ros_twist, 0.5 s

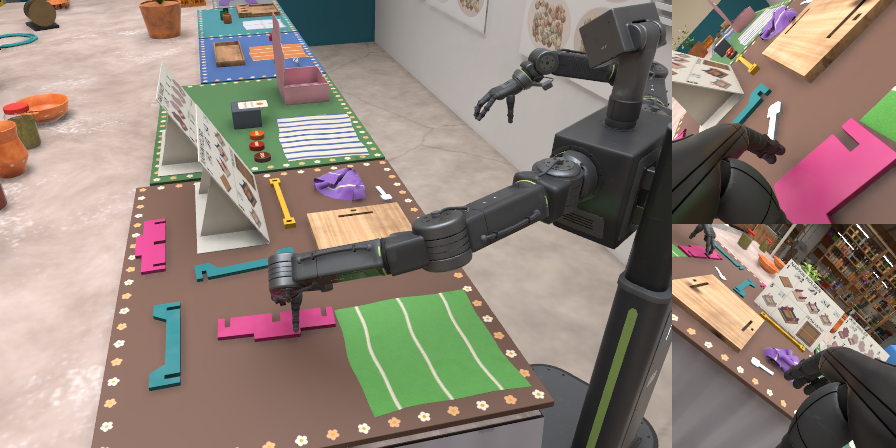R 468 -189 230, 10 14 -98, 57 81 18, 81, tips 13 -10 103, 18 89 104, 3 90 105, -11 90 102, -24 88 86. L 395 647 40, 1 0 -100, -83 56 -1, 81, tips 13 11 103, 20 -89 104, 5 -89 105, -8 -34 56, -18 -33 50. Base. Camera -383 1226 851, 63 -58 -52, -68 -73 -2

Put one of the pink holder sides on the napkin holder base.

right_twist: {linear: {x: 0.000, y: 0.000, z: 0.000}, angular: {x: 0.00, y: 0.00, z: 0.00}}
right_gripper: {position: 0.081}
right_thumb: {thumb_x: 0.000, thumb_y: 0.000, thumb_z: 0.000}
right_index: {index_x: 0.000, index_y: 0.000, index_z: 0.000}
right_middle: {middle_x: 0.000, middle_y: 0.000, middle_z: 0.000}
right_ring: {ring_x: 0.000, ring_y: 0.000, ring_z: 0.000}
right_little: {little_x: 0.000, little_y: 0.000, little_z: 0.000}
left_twist: {linear: {x: 0.000, y: -0.001, z: -0.009}, angular: {x: 0.00, y: 0.00, z: 0.00}}
left_gripper: {position: 0.081}
left_thumb: {thumb_x: 0.000, thumb_y: 0.000, thumb_z: 0.000}
left_index: {index_x: 0.000, index_y: 0.000, index_z: 0.000}
left_middle: {middle_x: 0.000, middle_y: 0.000, middle_z: 0.000}
left_ring: {ring_x: 0.000, ring_y: 0.000, ring_z: 0.000}
left_little: {little_x: 0.000, little_y: 0.000, little_z: 0.000}
cmd_vel: {linear: {x: 0.000, y: 0.000}, angular: {z: 0.000}}
